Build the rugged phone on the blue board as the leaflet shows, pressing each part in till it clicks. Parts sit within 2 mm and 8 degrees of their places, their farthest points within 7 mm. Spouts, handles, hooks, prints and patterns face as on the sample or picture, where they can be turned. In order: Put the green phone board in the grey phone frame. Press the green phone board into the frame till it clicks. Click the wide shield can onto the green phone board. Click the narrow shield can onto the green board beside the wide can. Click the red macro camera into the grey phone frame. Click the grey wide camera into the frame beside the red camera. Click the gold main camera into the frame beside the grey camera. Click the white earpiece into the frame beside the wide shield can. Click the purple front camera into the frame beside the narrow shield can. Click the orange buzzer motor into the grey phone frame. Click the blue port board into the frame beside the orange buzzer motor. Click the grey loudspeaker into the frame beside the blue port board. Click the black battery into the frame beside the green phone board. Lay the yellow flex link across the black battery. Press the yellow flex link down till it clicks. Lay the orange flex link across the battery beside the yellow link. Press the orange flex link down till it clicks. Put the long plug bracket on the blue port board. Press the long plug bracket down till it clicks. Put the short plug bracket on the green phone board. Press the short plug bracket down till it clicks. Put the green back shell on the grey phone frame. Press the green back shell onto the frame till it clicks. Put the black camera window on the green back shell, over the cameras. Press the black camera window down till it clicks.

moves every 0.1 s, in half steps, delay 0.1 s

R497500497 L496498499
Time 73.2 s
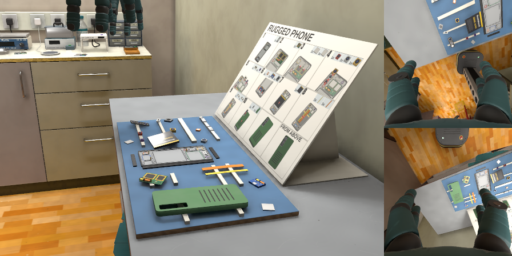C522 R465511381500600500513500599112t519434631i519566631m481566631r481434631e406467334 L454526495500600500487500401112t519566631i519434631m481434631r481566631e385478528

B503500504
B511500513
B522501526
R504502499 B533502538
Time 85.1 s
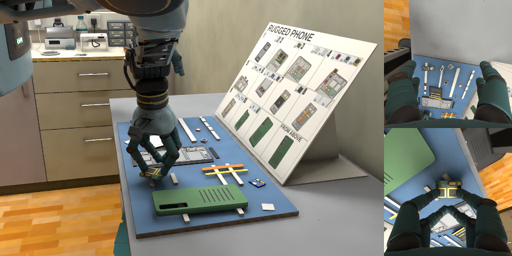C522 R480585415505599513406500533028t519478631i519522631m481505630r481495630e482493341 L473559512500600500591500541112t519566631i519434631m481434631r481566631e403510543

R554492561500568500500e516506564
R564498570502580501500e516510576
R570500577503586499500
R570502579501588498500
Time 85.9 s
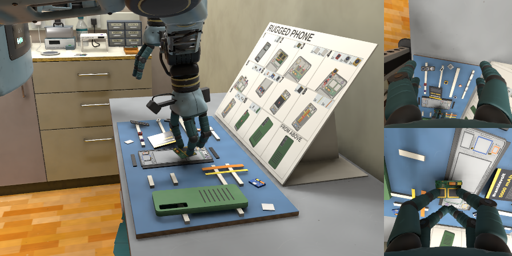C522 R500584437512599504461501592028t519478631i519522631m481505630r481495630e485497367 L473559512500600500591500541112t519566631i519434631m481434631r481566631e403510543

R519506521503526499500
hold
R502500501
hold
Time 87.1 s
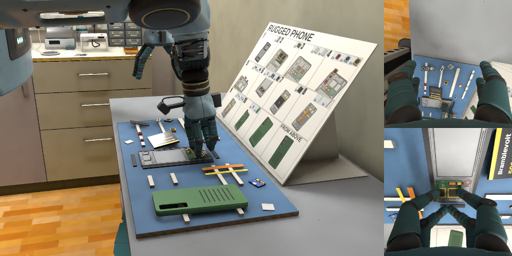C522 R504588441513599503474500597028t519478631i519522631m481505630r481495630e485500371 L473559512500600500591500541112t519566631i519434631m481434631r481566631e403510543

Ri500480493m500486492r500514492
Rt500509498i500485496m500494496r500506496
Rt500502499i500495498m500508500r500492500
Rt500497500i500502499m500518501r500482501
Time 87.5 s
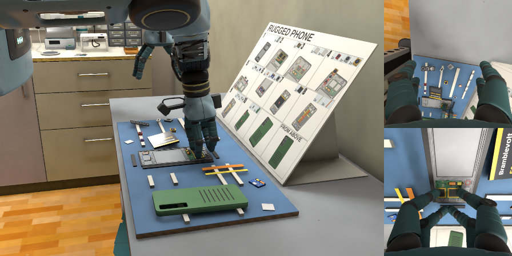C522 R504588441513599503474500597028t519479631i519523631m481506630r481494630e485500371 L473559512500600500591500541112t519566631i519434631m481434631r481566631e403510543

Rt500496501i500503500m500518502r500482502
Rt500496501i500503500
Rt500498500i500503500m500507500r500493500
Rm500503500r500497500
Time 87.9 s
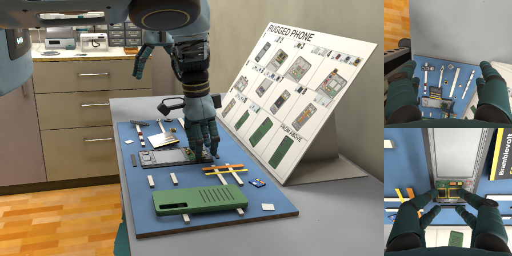C522 R504588441513599503474500597033t519475631i519524631m481523631r481477631e485500371 L473559512500600500591500541112t519566631i519434631m481434631r481566631e403510543

Ri500503501
R498496499
R498492499t500496500i500505500m500505500r500495500
R497490503i500503500
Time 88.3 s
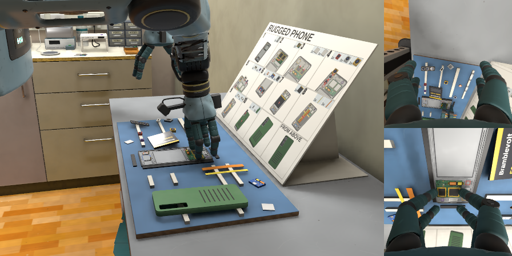C522 R504588441513599503474500597038t519474631i519528631m481526631r481474631e485500371 L473559512500600500591500541112t519566631i519434631m481434631r481566631e403510543

R495490509502500501500t500495500i500504500m500506500r500494500
R493492521506500502500t500494500i500505500m500506500r500494500
R490492531508500501500t500494500i500505500m500506500r500494500
R490494539510500501500t500493500i500507500m500508500r500492500
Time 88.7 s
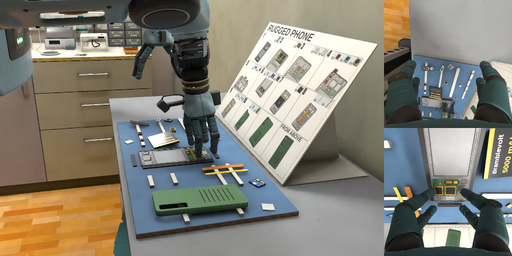C522 R504586443513599505474499597048t519468631i519532631m481532631r481468631e485500371 L473559512500600500591500541112t519566631i519434631m481434631r481566631e403510543

R489496541510500501500m500506500r500494500
R491498535508500502500
R492500527506500502500
Rt500499500
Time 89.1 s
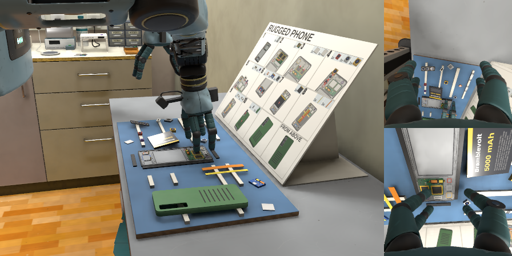C522 R502586450512599509474494596059t519462631i519537631m481538631r481462631e485501374 L473559512500600500591500541112t519566631i519434631m481434631r481566631e403510543

hold
hold
hold
R499502497
hold
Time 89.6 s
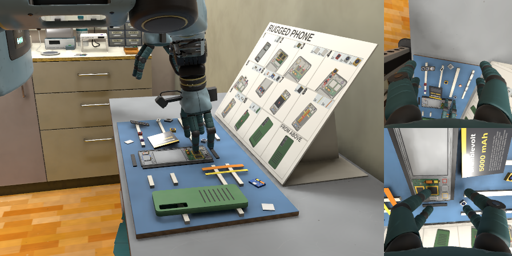C522 R502586451511599510474493596060t519462631i519538631m481538631r481462631e484502375 L473559512500600500591500541112t519566631i519434631m481434631r481566631e403510543

R499504497
R499504497
R501506498
hold
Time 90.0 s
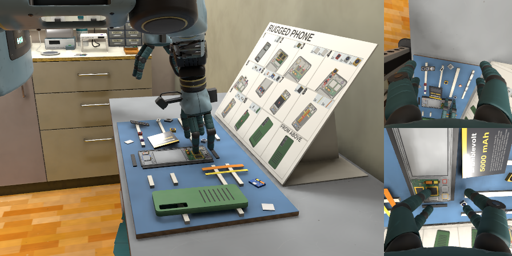C522 R502587451511599510474493596060t519462631i519538631m481538631r481462631e484502376 L473559512500600500591500541112t519566631i519434631m481434631r481566631e403510543

R503502499
R503502499
hold
R503504499
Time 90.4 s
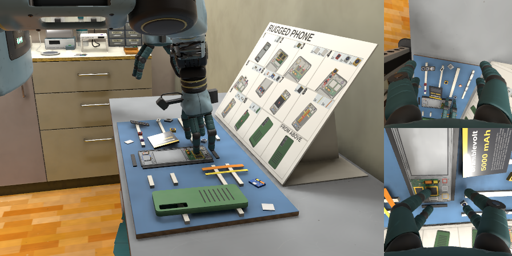C522 R502587451511599510474493596060t519462631i519538631m481538631r481462631e484503376 L472559512500600500591500541112t519566631i519434631m481434631r481566631e403510543

R503506499
R501510498
R501514498
R501518498
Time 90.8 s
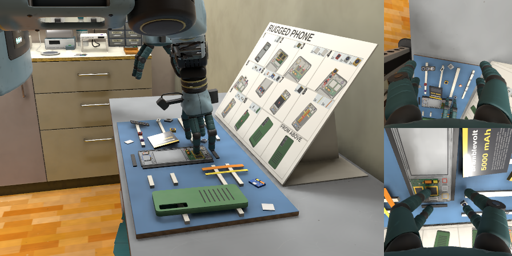C522 R502588451511599509474494596060t519461630i519538631m481538631r481462631e484503377 L472559512500600500591500541112t519566631i519434631m481434631r481566631e403510543

R501518498t499500501
R501518498
hold
hold
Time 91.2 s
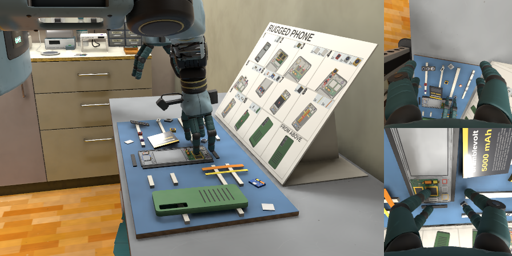C522 R502588451511599508474495597060t519461630i519538631m481538631r481462631e484504377 L472559512500600500591500541112t519566631i519434631m481434631r481566631e403510543

R503510497
R503506497t500501502
R503502499
R503500499
R501498498t499500501
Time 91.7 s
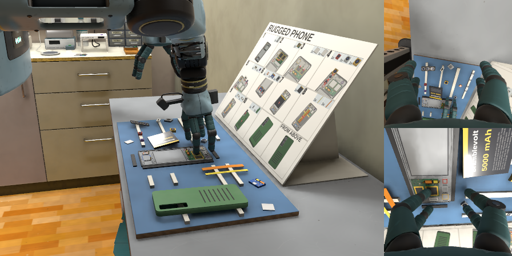C522 R502588451511599508475495597060t519462631i519538631m481538631r481462631e484504377 L472559512500600500591500541112t519566631i519434631m481434631r481566631e403510543

R501498498
R501496498
R499494497
R499490497
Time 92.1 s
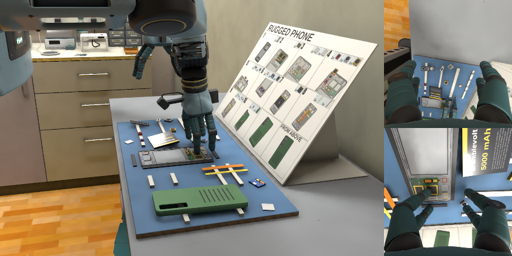C522 R503587451511599510474494596060t518462632i519538631m481538631r481462631e484503376 L473559512500600500591500541112t519566631i519434631m481434631r481566631e403510543

R499486497t500500499
R499480497
R499476496t501504499i500494500m500494500r500506500
R502470488501494498500t501511500i500488500m500488500r500512500
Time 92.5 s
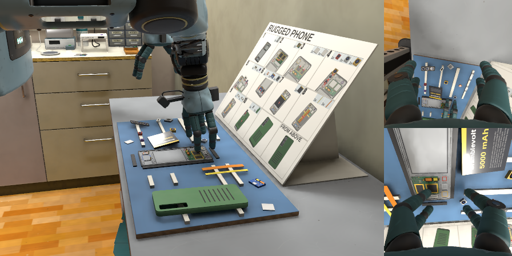C522 R503586451512599510474493596060t518462632i519538631m481538631r481462631e484502376 L473559512500600500591500541112t519566631i519434631m481434631r481566631e403510543

R507468477501488498500t500512500i500488500m500488500r500512500
R518474455501474498500t500512500i500488500m500488500r500512500
R529484434499462496500t500513500i500487500m500488500r500512500
R543494409498446493500t500512500i500488500m500488500r500513500e505488418
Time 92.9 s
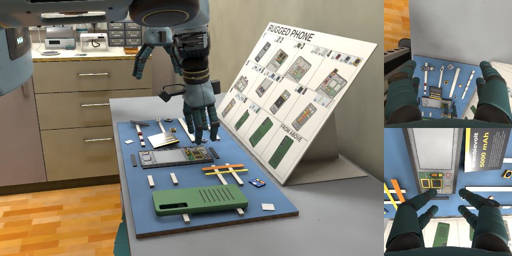C522 R504581449512599511469493595036t519474632i519526632m481527631r481473631e485500372 L473559512500600500591500541112t519566631i519434631m481434631r481566631e403510543

R554498389498434493500t500504498i500494498m500494498r500506498
R561498374498426493500t500504500i500495500m500496500r500504500
R565498367498420493500t500505499i500494498m500495498r500505498
R566500364498418493500t500509497i500488496m500489496r500511496
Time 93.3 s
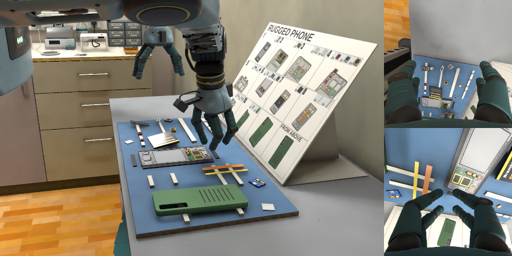C522 R512580434511598514440495580016t519484631i519516631m481517630r481484630e486498357 L473559512500600500591500541112t519566631i519434631m481434631r481566631e403510543

R566500364498418493500t500501500i500498500m500498500r500502500
R566502365497418495500i500503502m500501502r500498502
R564502369497420495500t500496502
R556506381497428497500
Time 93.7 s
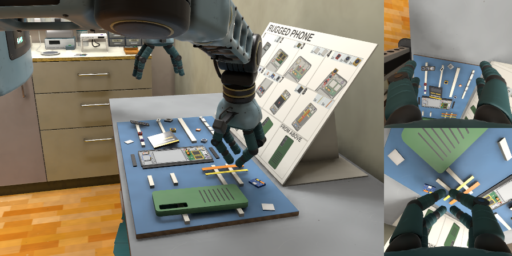C522 R524581410506598518409498542008t519488631i519511631m481513630r481488630e482501337 L473559512500600500591500541112t519566631i519434631m481434631r481566631e403510543

R548508400499438497500i500502500
R534510425499454497500
R523508448499468497500
R512506470498482499500
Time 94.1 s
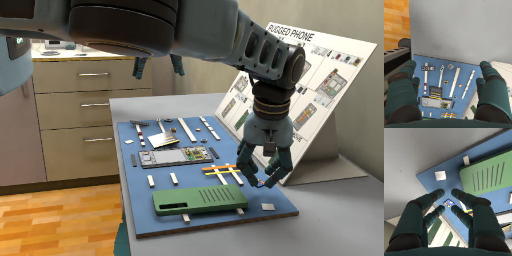C522 R531582396501598519401499513011t519486631i519514631m481514631r481486631e480504333 L473559512500600500591500541112t519566631i519434631m481434631r481566631e403510543

R504502487498490499500
hold
hold
hold
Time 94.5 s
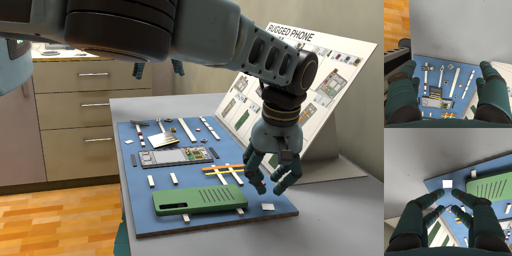C522 R532583392500598518400499505012t519486631i519514631m481514631r481486631e479505332 L473559512500600500591500541112t519566631i519434631m481434631r481566631e403510543

hold
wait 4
R498510499
R498520499
R498530499
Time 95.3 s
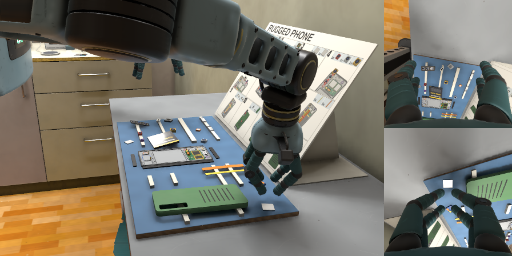C522 R533583392500598518400500504012t519486631i519514631m481514631r481486631e479505332 L473559512500600500591500541112t519566631i519434631m481434631r481566631e403510543

R496532499
R496528499
R496522499
R498514499
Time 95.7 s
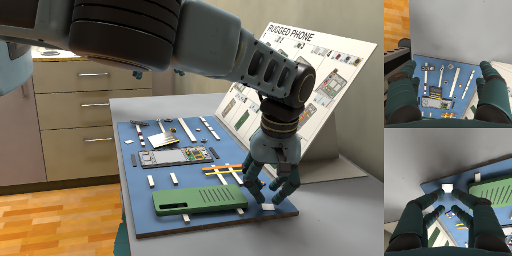C522 R532588393500598518400499504012t519486631i519514631m481514631r481486631e480507333 L473559512500600500591500541112t519566631i519434631m481434631r481566631e403510543

hold
R498504499
hold
Rt500505500i500495500m500494500r500505500
hold
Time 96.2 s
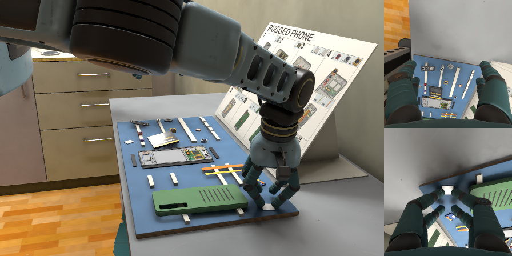C522 R532589393500598518400500504011t519486631i519514631m481514631r481486631e480508334 L473559512500600500591500541112t519566631i519434631m481434631r481566631e403510543

Rt500505500i500495500m500494500r500506500
Rt500506500i500498500m500494500r500506500
Rt500506500i500500499r500505500
Rt500504498i500493497m500494497r500506497
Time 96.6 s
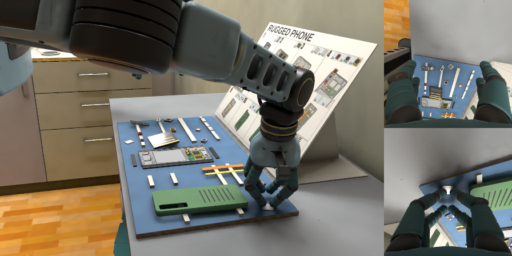C522 R532589393501598518400500504004t519491632i519511632m481507631r481492631e480507334 L472559512500600500591500541112t519566631i519434631m481434631r481566631e403510543

Rt500507495i500485493m500488493r500511493
Rt500510493i500479490m500483490r500517490
Rt500511494r500516491
R499502497
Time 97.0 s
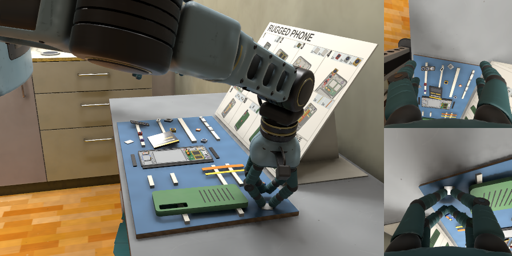C522 R532589393500598518400500504004t519492631i519512631m481505630r481494630e480508334 L473559512500600500591500541112t519566631i519434631m481434631r481566631e403510543

hold
hold
R499490497
R498478499
R497464501500502500500e501480498
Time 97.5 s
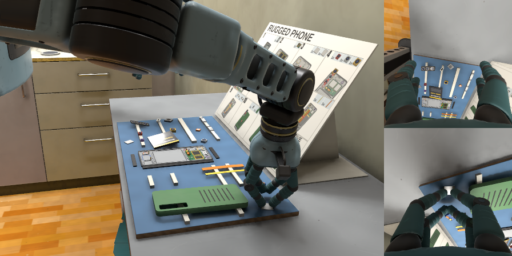C522 R532589393500598518400500504004t519492631i519512631m481505630r481494630e480508334 L473559512500600500591500541112t519566631i519434631m481434631r481566631e403510543

R492456506500506500500e500474500
R485462522500516500500t500509496i500482492m500487493r500513493
R472474542500530500500t500506497i500488495m500493496r500508496
R460486567500548500500t500505498i500490496m500494497r500506497
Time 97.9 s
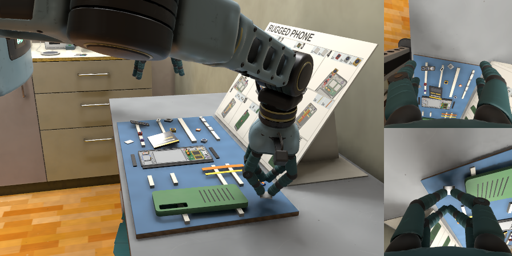C522 R531583394501598518400500509004t519492631i519512631m481505630r481494630e480504333 L473559512500600500591500541112t519566631i519434631m481434631r481566631e403510543

R450494587501564498500
R438498604501574498500t500506497i500488495m500492496r500508496
R432498615503582499500t500507497i500486494m500490495r500510495
R429498618502586501500t500509496i500484493m500488494r500512494
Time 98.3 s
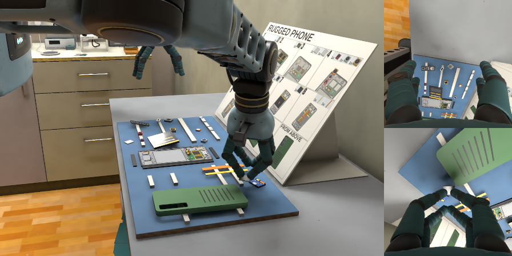C522 R523582410509598515411501546004t519491630i519512631m481505630r481494630e482500340 L473559512500600500591500541112t519566631i519434631m481434631r481566631e403510543

R429498620502588501500t500510496i500483492m500487493r500513493
R429500620503590499500t500511495i500481491m500485492r500515492
R431502619503588499500i500480491e513492619
R437506608503580499500r500515492e506498615
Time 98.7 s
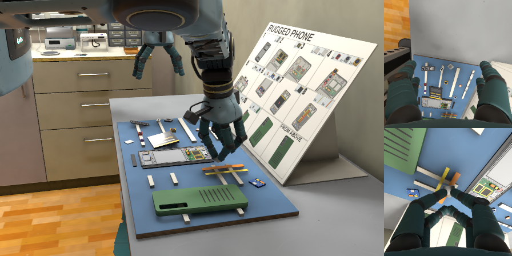C522 R513582427515598510438501578004t519491631i519512631m481505630r481494630e485499351 L473559512500600500591500541112t519566631i519434631m481434631r481566631e403510543

R446510592503568499500m500485492e499502602
R457512568503552499500
R469512545503536499500
R482508524502520501500
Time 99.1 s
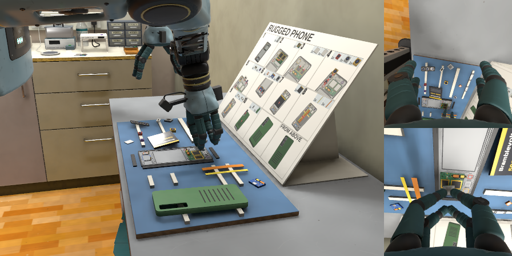C522 R505584442519598505472501596004t519491631i519512631m481505630r481494630e485499370 L473559512500600500591500541112t519566631i519434631m481434631r481566631e403510543

R491504510502510501500t500510496i500483492m500487493r500513494
Rt500506498i500488496m500492497r500507497
Rt500505498i500490496m500494497r500506497
hold
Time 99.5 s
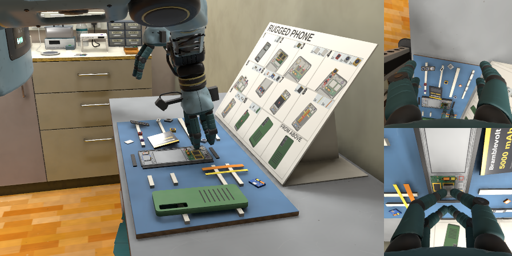C522 R504585444519598504476500597004t519491631i519511632m481505630r481494630e485499372 L473559512500600500591500541112t519566631i519434631m481434631r481566631e403510543

Rr500506497
hold
hold
R499498496
hold
R499498496
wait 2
R499504496
R499508497
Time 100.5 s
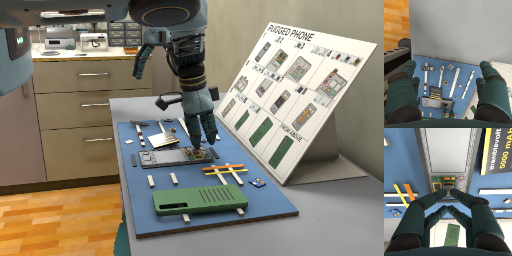C522 R504585444519598505476500597004t519491631i519511632m481505630r481493630e485499371 L473559512500600500591500541112t519566631i519434631m481434631r481566631e403510543

R501512498
R501512498
R501510498
R499508497
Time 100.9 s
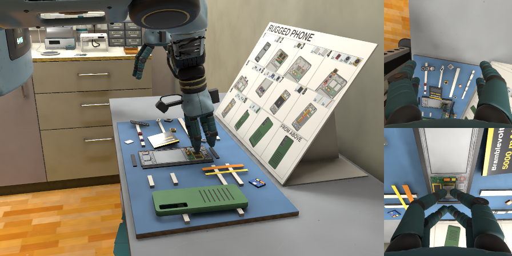C522 R504586443519598505476500597004t519491631i519511632m481505630r481493630e485500372 L473559512500600500591500541112t519566631i519434631m481434631r481566631e403510543

R499506497
R499506497
R499508497
R499510497
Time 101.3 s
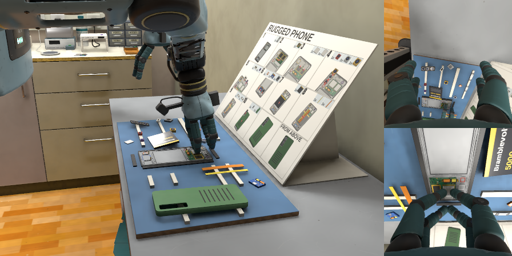C522 R505587444519598505476500597004t519491631i519511632m481505630r481493630e485501372 L473559512500600500591500541112t519566631i519434631m481434631r481566631e403510543

R499512497t500507497i500489495m500492496r500508496
R499514496t500508497i500487495m500490496r500510496
Rt500509496i500485493m500488494r500512494
Rt500510496i500483493m500487494r500513494
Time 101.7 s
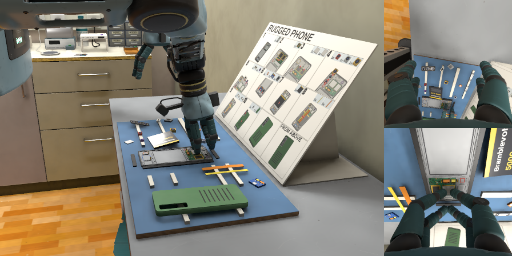C522 R504588444519598505476500597004t519491631i519511631m481505630r481494630e485501372 L472559512500600500591500541112t519566631i519434631m481434631r481566631e403510543

Rt500512495i500482492m500485492r500515493
Ri500481491r500516492
hold
Rr500515492
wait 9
Rm500486492r500514492
hold
R497510495t500511495i500482492m500488493r500511493 Lt500488500i500512500m500512500r500488500
R497502495t500505498i500490496m500497497r500503497
